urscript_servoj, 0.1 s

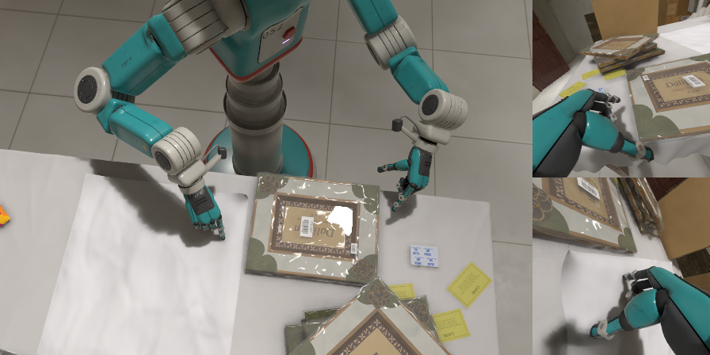R joints -28 47 34 136 43 -72 26, 267 -293 7, 1 0 -100, 98 -18 1, 46, tips 9 -7 81, 10 70 82, 4 29 49, -7 26 44, -14 26 40. L joints 49 10 -25 81 58 -72 15, 425 -18 38, -26 -59 -77, -91 42 -1, 47, tips 10 8 81, 10 -69 82, 4 -29 50, -7 -26 44, -14 -25 40. Torso joints 237. Camera 549 -388 849, -31 24 -92, 62 79 0
servoj([-0.4819, 0.8179, 0.5909, 2.3654, 0.7422, -1.2626, 0.4493]) # right
rq_move(69) # right
set_thumb([0.009, -0.007, 0.081]) # right
set_index([0.010, 0.070, 0.082]) # right
set_middle([0.004, 0.029, 0.049]) # right
set_ring([-0.007, 0.026, 0.044]) # right
set_little([-0.014, 0.026, 0.040]) # right
servoj([0.8550, 0.1708, -0.4376, 1.4055, 1.0181, -1.2510, 0.2609]) # left
rq_move(67) # left
set_thumb([0.010, 0.008, 0.081]) # left
set_index([0.010, -0.069, 0.082]) # left
set_middle([0.004, -0.029, 0.050]) # left
set_ring([-0.007, -0.026, 0.044]) # left
set_little([-0.014, -0.025, 0.040]) # left
set_torso([0.237])

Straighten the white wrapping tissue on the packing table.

servoj([-0.4858, 0.8102, 0.5877, 2.3628, 0.7341, -1.2498, 0.4427]) # right
rq_move(130) # right
set_thumb([0.008, 0.002, 0.083]) # right
set_index([0.010, 0.069, 0.082]) # right
set_middle([0.005, 0.029, 0.049]) # right
set_ring([-0.006, 0.026, 0.044]) # right
rq_move(66) # left
set_middle([0.004, -0.028, 0.050]) # left
